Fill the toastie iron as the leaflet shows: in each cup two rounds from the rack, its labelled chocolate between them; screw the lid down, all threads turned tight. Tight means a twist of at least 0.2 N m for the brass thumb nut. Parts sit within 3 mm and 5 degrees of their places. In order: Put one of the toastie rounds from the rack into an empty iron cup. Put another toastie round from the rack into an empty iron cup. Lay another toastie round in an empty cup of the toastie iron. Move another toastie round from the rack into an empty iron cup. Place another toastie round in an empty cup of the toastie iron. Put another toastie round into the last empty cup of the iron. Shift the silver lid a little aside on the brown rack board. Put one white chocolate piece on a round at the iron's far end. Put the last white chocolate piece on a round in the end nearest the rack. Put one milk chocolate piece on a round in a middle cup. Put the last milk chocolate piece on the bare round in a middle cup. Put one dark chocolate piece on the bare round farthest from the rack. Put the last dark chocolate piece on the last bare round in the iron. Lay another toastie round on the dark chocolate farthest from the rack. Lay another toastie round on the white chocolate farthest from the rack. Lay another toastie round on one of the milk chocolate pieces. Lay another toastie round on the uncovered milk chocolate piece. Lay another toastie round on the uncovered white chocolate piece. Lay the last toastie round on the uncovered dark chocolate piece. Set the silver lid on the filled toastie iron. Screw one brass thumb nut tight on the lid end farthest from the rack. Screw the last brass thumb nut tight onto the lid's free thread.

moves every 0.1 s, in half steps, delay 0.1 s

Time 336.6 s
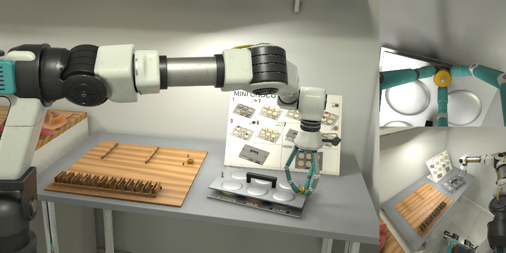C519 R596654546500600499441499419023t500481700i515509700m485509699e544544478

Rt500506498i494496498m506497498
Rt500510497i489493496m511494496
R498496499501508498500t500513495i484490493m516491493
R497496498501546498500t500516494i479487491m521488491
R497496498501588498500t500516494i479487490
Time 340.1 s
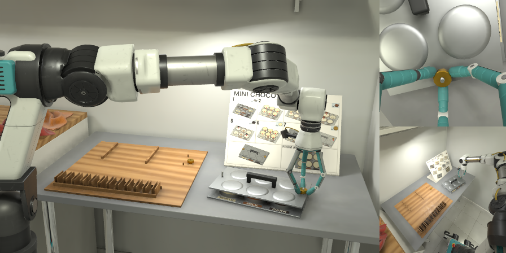C519 R596654546500600500594500534019t500483698i514508699m487509699e544543478

R497494498500532500500
R498494499500532500500i476492491m520485491
R498494499500526500500
R497494498501520498500
R497494498500514500500
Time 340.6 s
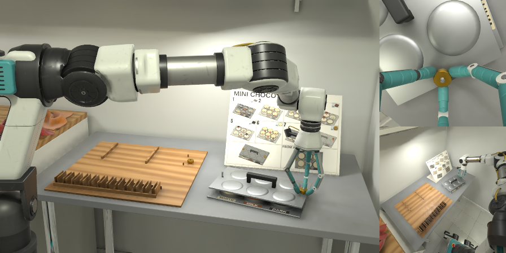C519 R596654546500600500599500511019t500483699i514508699m487509699e544543478

R497494498500512500500
R498494499500512500500
R498494499501512498500
R497494498501512498500
R497494498500512500500i476493491m519484491
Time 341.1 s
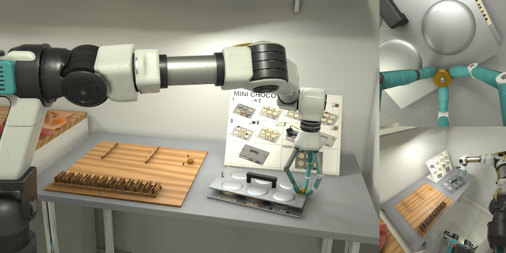C519 R596654546500600500600500503019t500483699i514508699m487509699e544542478

R497496498500500500500
hold
hold
hold
Ri475493491m519483491
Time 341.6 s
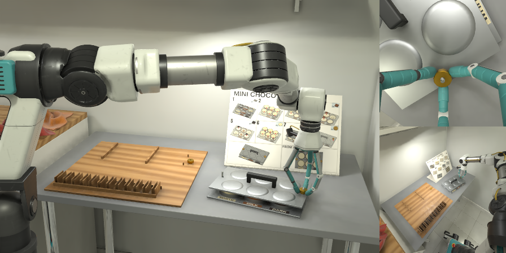C519 R596654546500600500600500503019t500484698i514508699m487509699e544543478

Ri474493490m520483490
R497496498t500523492i467488485m527479485
R497498498t500524491i466488484m528478484
R497498498500502500500i465488484
R497498498500504500500
R497498498500508500500
R497498498500512500500
R497498498500516500500
R497498498500518500500
